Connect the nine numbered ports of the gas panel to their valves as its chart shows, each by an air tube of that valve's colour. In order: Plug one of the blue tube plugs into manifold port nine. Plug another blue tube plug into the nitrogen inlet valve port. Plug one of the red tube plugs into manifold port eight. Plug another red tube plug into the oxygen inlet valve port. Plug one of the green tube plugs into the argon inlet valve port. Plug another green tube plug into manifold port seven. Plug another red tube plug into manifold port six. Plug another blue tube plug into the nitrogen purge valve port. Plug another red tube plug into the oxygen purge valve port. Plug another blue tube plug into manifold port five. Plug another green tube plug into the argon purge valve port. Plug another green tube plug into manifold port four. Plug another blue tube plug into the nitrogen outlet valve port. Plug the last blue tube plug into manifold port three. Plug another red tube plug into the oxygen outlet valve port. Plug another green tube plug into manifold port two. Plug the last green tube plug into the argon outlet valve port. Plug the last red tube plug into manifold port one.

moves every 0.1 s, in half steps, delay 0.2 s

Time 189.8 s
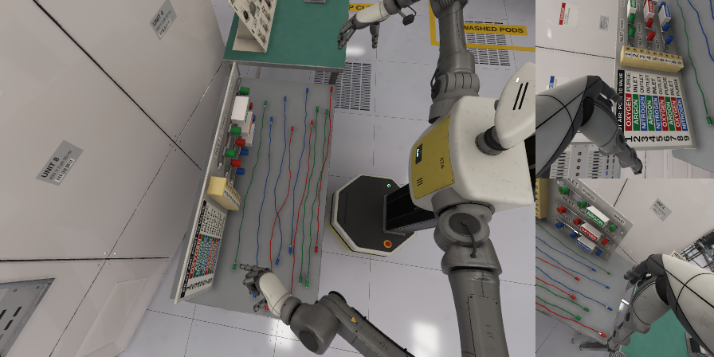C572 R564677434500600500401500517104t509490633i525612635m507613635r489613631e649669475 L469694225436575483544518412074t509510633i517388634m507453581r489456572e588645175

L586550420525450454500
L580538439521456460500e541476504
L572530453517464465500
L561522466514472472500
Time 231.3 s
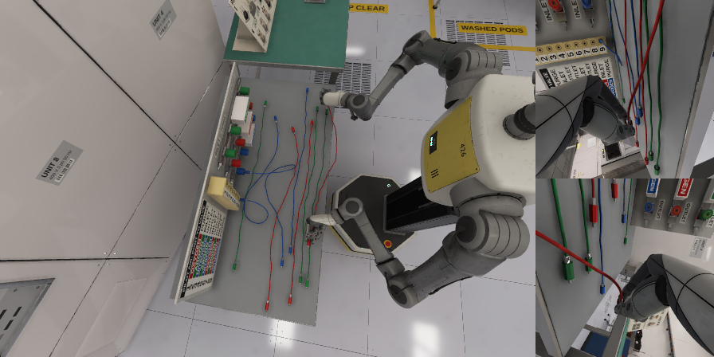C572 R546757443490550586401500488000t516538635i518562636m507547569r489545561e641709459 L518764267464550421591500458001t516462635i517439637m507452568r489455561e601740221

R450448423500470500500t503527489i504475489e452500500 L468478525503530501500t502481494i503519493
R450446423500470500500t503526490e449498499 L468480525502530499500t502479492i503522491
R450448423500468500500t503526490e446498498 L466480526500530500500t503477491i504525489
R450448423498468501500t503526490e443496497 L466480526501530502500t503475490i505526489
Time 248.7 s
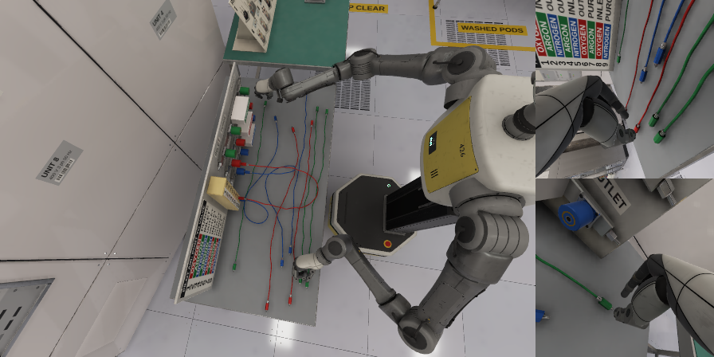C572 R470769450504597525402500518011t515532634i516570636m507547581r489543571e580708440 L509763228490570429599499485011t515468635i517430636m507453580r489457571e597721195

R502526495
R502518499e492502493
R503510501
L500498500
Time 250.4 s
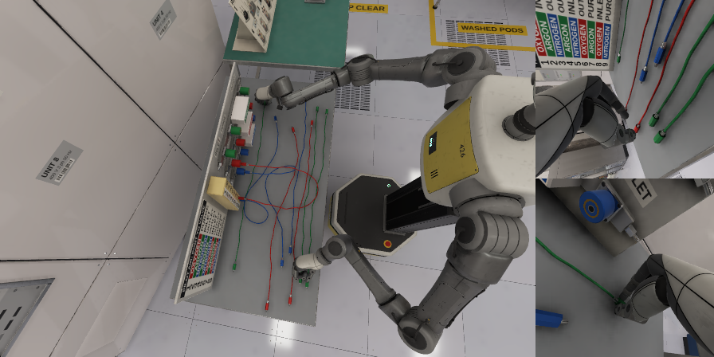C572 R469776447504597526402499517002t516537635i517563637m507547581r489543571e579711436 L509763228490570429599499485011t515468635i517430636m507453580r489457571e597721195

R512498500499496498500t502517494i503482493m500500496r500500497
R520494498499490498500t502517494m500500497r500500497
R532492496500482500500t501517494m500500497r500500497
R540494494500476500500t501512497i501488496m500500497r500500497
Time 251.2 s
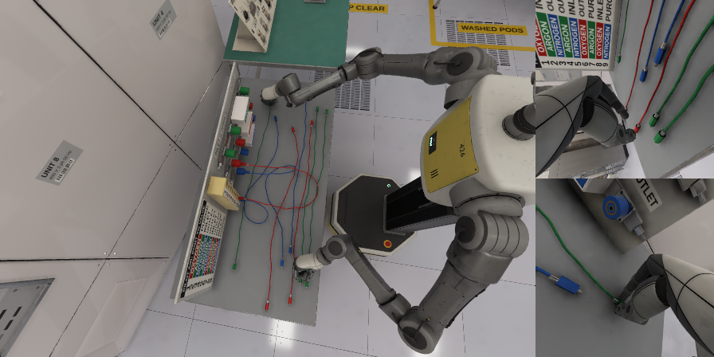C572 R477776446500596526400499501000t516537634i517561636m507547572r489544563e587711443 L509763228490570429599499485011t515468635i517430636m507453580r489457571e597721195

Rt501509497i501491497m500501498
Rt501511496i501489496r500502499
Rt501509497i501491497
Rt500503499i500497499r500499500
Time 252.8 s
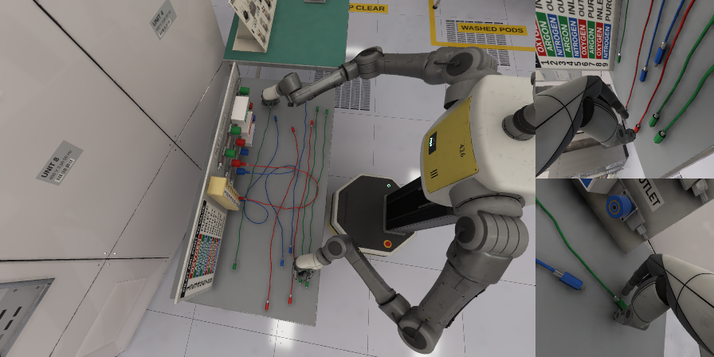C572 R477777446500597525400500500017t515528634i516576635m507547576r489543569e589710444 L509763228490570429599499485011t515468635i517430636m507453580r489457571e597721195

R502496499502500499500m500500502
R502480499504500500500t500501500i500496500
R502462499507500501500t500505499i500497500
R503458496517500502500t501511497i501491498m500500497r500500498
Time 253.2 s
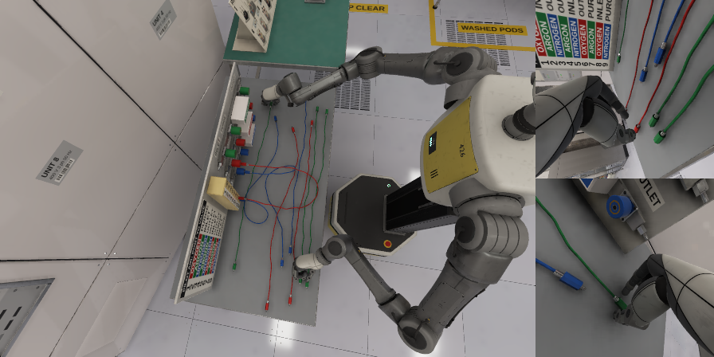C572 R477776446500597526400500500016t515529634i516574635m507547580r489543571e588710444 L509763228490570429599499485011t515468635i517430636m507453580r489457571e597721195

R502466495528500500500t500499500i500498500m500501500r499500500
R502476492534500499500m500500501r500500501
R500480491534500499500r500500501
R501484490532500500500
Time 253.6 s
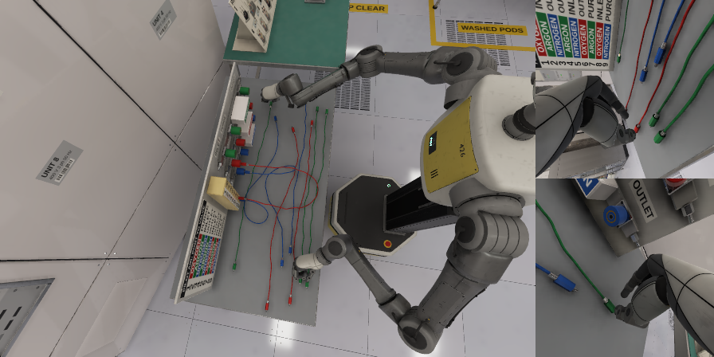C572 R477769446499593537400500500006t516535633i517569634m507547578r489543570e588709445 L509763228490570429599499485011t515468635i517430636m507453580r489457571e597721195

R502484492532500500500
R502486495532500500500
R501486493528500500500e481500486
R502490495522500499500
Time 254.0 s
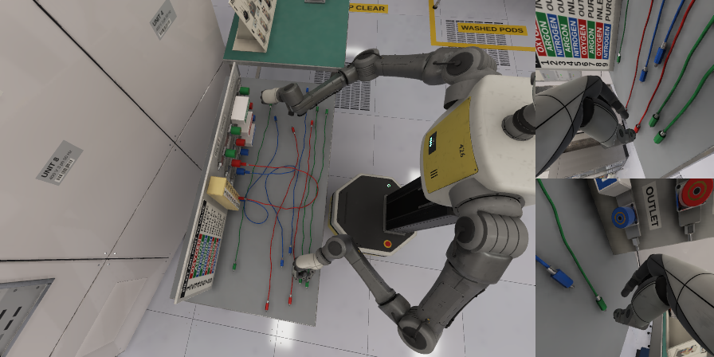C572 R477765445500579561400500500014t515529634i516571635m507547580r489543571e586711442 L509763228490570429599499485011t515468635i517430636m507453580r489457571e597721195

R502492499516500500500
R502496499
hold
hold
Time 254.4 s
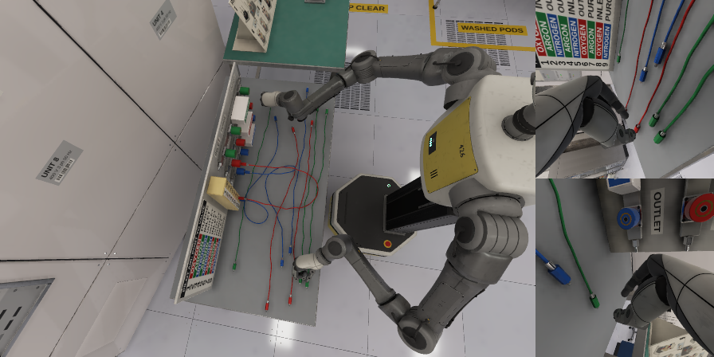C572 R477763444499570572400500500014t515529634i516571635m507547580r489543571e584711440 L509763228490570429599499485011t515468635i517430636m507453580r489457571e597721195

hold
hold
R503500501
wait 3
R503498501502512499500t500501500 Lt500498500i500502500
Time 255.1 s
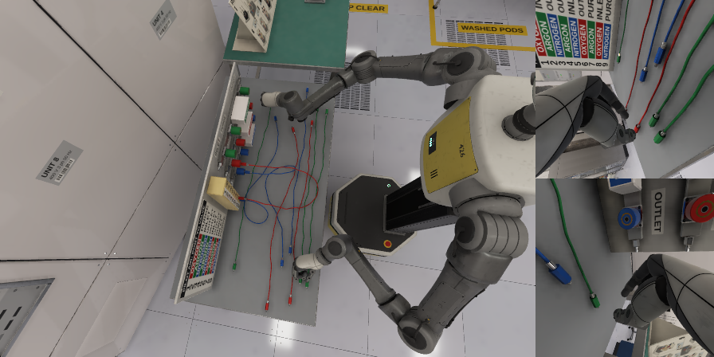C572 R477763444499570572400500500014t515529634i516571635m507547580r489543571e584711440 L509763228490570429599499485011t515468635i517430636m507453580r489457571e597721195

R501498502502522499500t501506499i501495499m500500499r500500499
R499498498500518500500t500502500i500499500m500501500r500500499
Rt500503500i500498500
Rt501508498i501493498m500500498r500500498
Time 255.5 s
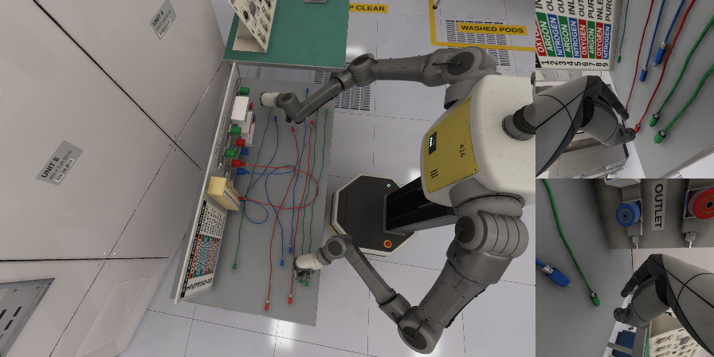C572 R477763445507569572400500509009t516532634i517569635m507547580r489543571e581712437 L509763228490570429599499485009t516467635i517432636m507453580r489457571e597721195

Rt500501500i500499500m500500501r500500501
R503498501t499496501i499503501m500500501
hold
R502506499504500500500 L502506499498500501500
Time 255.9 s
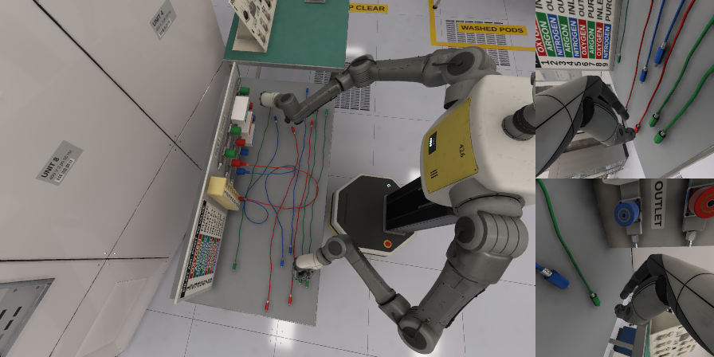C572 R477763445508570571401500511005t516536633i517567635m507547580r489543571e580712436 L509763228490570429599499485008t516467635i517432636m507453580r489457571e597721195

R502518499511500499500t500499500 L503516501495500503500
R502532499520500498500 L502530503492502502500
R503546496529498498500 L502544503489502501500
R502552495529498498500 L501548502488502502500
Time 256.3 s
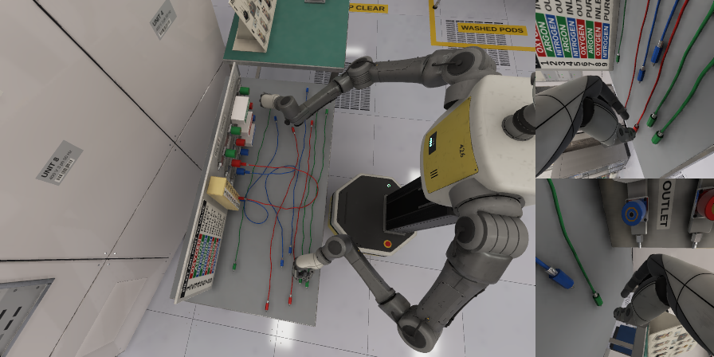C572 R477766445508566575401500511011t515531634i516570636m507547580r489543571e580713434 L509766228489568427599500485008t516467635i517432636m507453580r489457571e597722196

R500548496522498499500 L501546502489502501500
R501536497513500499500 L501536502
R503526501 L503526501e495504507
R503516501 L503516501
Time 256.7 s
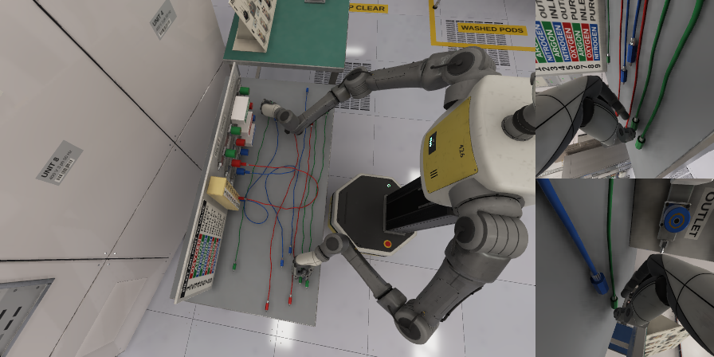C572 R477776444509551586401500510011t515531634i516570636m507547580r489543571e577718425 L508776228488562422599499484008t516467635i517432636m507453580r489457571e597725200

hold
hold
hold
Rt500502500i500498500 Lt500498500i500503500
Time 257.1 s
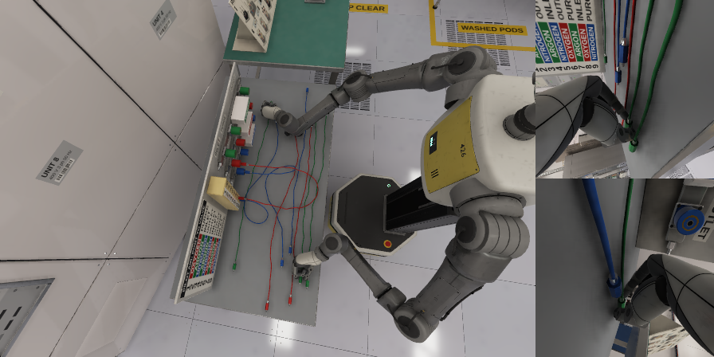C572 R478778444509550586401499510011t515531634i516570636m507547580r489543571e576719422 L509778228487562422599500484008t516466635i516432636m507453580r489457571e597726200

Rt501505500i501494500 Lt501494500i501506500
Li501506500
Rt501506500i501493500 Lt501493499i501508499
Rt501506499i501492499 Lt501492499i501509499
Rt501507499i501491499 Li501509499
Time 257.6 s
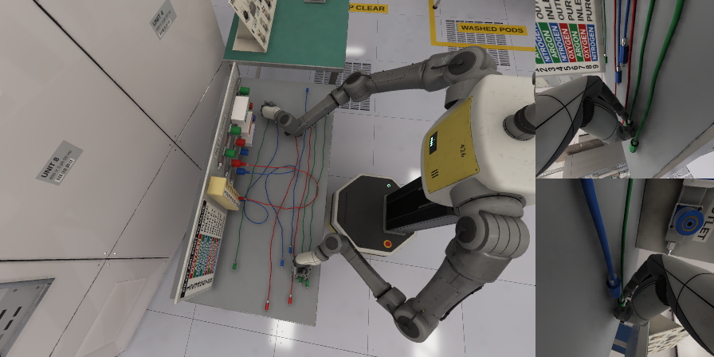C572 R477778444509550586401499510009t516533635i516568636m507547580r489543571e575719422 L508778228487562422599500484005t516464635i516434637m507453580r489457571e597726200

Rt501507499i501491499 Lt501494498i502508497
Ri501491499 Lt502485495i503516494m500500497r500499498
Rt501508497i502489496m500500499r500500499 Lt502477491i504524490r500500497
Rt502517494i504481492m500500496r500500497 Lt503475490i505526489m500500496r500500497
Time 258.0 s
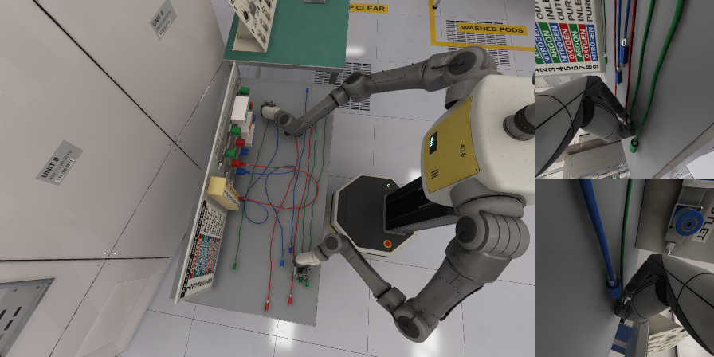C572 R477778444509550586401499510003t516537635i517563637m507547580r489543571e575719422 L508778228487562422599500484002t516462635i517437637m507453580r489457571e597726200

R504500503t503524490i505475488 L504502500t503476490m500500497r500500497
R504480500t502522492m500500497r500500497 L504484500t503476491m500500497r500500497
R506454494499498498500t502522492m500500497r500500497 L502460503500504500500t502477491m500500497r500500497
R508426477500490500500t502519493i504479491m500500497r500500497e512476546 L493440520500514500500t502480493i504523491m500500497r500499497
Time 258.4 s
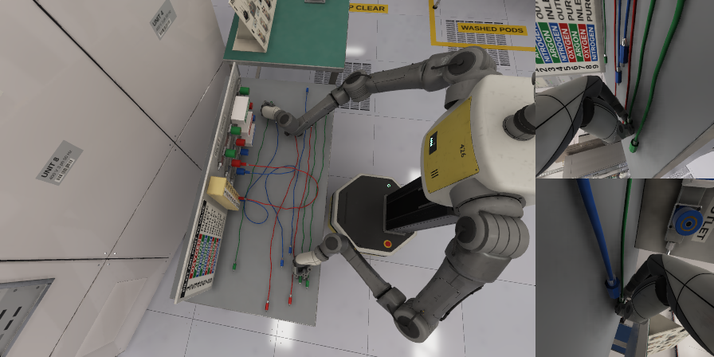C572 R477778444509550586401499510000t517539634i517562636m507547577r489543569e576719422 L508778228487562422599500484000t517460634i517437636m507453576r489456567e597726200

R513414458500480500500t501517494i503481493m500500497r500500497 L485436538500524500500t501487496i503516495m500500497r500499497
R517410445500474500500t502520493i503479492m500500497r500501497 L478444551500530500500t501489497i502514496m500500497r500499497
R518414437500472500500t503522492i504477490m500500497r500501497 L476456552500532500500t501488496m500500497e470476487
R518416435500472500500t503523491i505476489m500500497r500501497 L475462553500534500500t501487496i502513495m500500497r500499498e467474486
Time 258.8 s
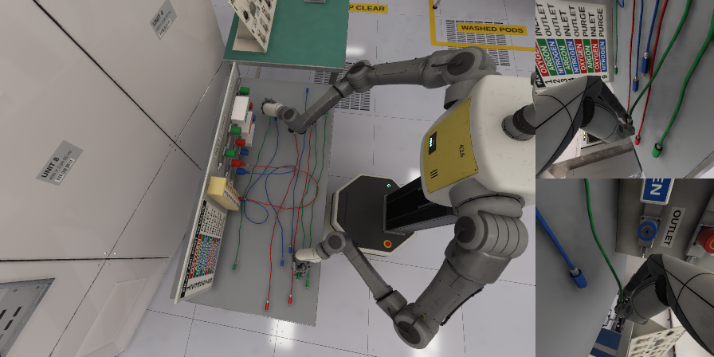C572 R478765439502550587400500503000t516538634i518561636m507548573r489544565e579715431 L506768232480562424597500474000t517461635i517438636m507452572r489456563e595723197

R517416433500472500500t503523491m500500497 L475464553500534500500t502485495i503515494m500499498r500498499
R518414435500472500500t502523491m500501497r500501498 L475462553501534502500t502482494i503517493
R518414435502472499500t502523492r500502499e499470526 L476462552503534501500t502480493i503519493
R518416435502472499500t502523491e492466523 L476462552502536499500t502478492i503521492m500500499
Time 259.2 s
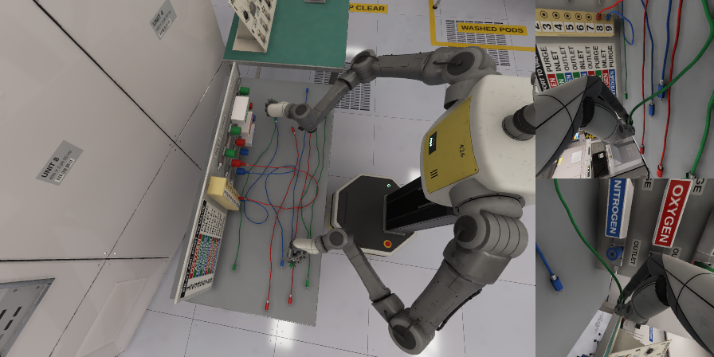C572 R481745424481550585402499479000t516538634i517561636m507548569r489545561e583710440 L499758246460562432586499449001t516462635i517438636m507452568r489454560e589718195

R518416435500472500500t502523491 L474466551500536500500t502476490i504524490
R517416433499470498500t502523491 L472468552500534500500t503475490i505525489
R517416433500470500500t502523491 L471470555502534499500t502476490
R514418430500470500500t502523491 L472474557503534501500t503476491
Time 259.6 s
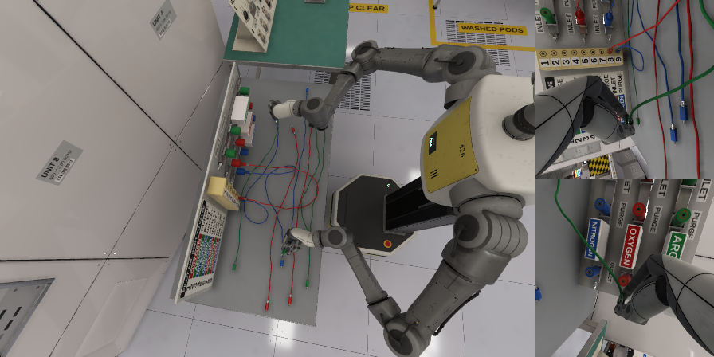C572 R484727410464550579409500459001t516538634i517561636m507549568r489547560e583704445 L493751257444561444571499429000t517461634i519438637m507451568r489453560e583712193

R511424425500468500500t502523491e473462506 L472478557503534501500t503476491
R505434419500466500500t503523491 L470482558500534500500t503476490
R498444414500464500500t503523491 L467486560500536500500t503476490
R490460409499462498500t503523491 L466490562502536499500t503476490
